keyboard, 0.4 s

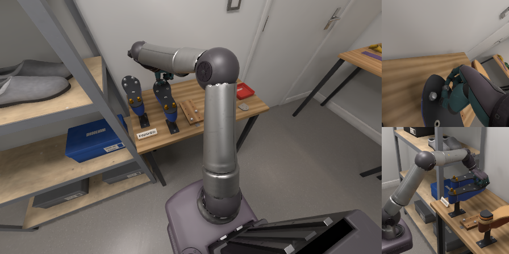R -139 458 646, -1 100 0, 52 1 86, 5, tips 17 32 107, 18 60 107, 7 45 63, -10 43 56, -22 41 51. Base. Camera 626, 0 79 61, 100 0 0

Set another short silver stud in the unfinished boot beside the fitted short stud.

> r4 e2 x5
